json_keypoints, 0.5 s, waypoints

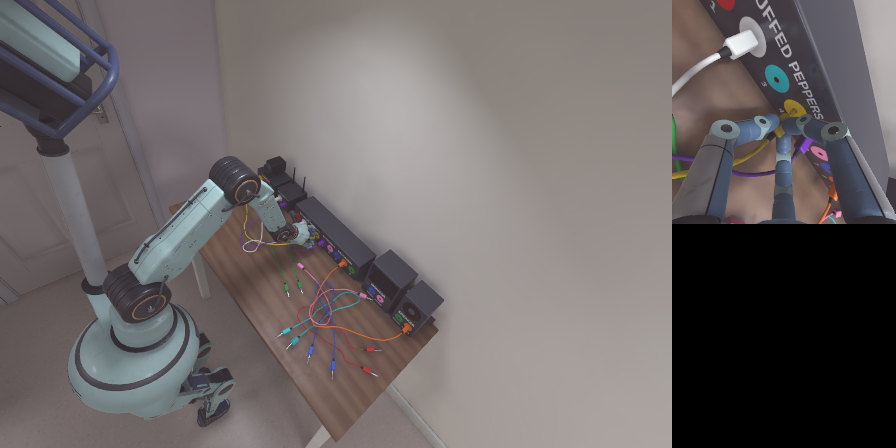R 620 36 859, 74 0 -68, 33 -87 37, 8, tips 0 -15 145, 6 3 142, -13 7 145. Base. Camera -31 -554 1889, 56 41 -72, 72 -67 18
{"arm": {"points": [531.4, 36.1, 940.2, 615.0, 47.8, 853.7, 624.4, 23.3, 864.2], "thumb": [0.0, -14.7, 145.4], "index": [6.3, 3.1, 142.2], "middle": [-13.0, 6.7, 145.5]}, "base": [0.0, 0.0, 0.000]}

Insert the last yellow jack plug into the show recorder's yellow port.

{"arm": {"points": [552.8, 35.6, 939.5, 637.9, 43.7, 854.8, 644.6, 26.4, 862.2], "thumb": [-1.0, 0.8, 136.9], "index": [0.6, -1.1, 138.4], "middle": [3.3, -7.7, 133.8]}, "base": [-0.1, 0.0, 0.000]}
